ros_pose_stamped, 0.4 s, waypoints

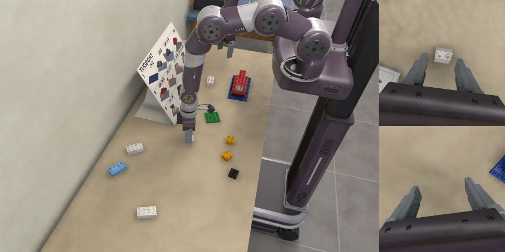R 386 -350 79, -1 0 -100, -68 74 0, 85. L 417 260 35, -1 0 -100, -28 96 0, 54. Base. Camera 200 1094 954, 18 -68 -71, -96 -27 2
right_pose: {position: {x: 0.3861, y: -0.3504, z: 0.0794}, orientation: {x: 0.364, y: -0.932, z: -0.001, w: 0.004}}
right_gripper: {position: 0.0855}
left_pose: {position: {x: 0.4171, y: 0.2604, z: 0.0349}, orientation: {x: 0.142, y: -0.990, z: 0.000, w: 0.004}}
left_gripper: {position: 0.0536}
base: {forward: 0.0000, left: 0.0000, turn_left: 0.000}

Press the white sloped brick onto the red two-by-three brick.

right_pose: {position: {x: 0.3860, y: -0.3503, z: 0.0795}, orientation: {x: 0.364, y: -0.932, z: -0.001, w: 0.004}}
left_pose: {position: {x: 0.4164, y: 0.2609, z: 0.0205}, orientation: {x: 0.142, y: -0.990, z: 0.000, w: 0.005}}
left_gripper: {position: 0.0196}
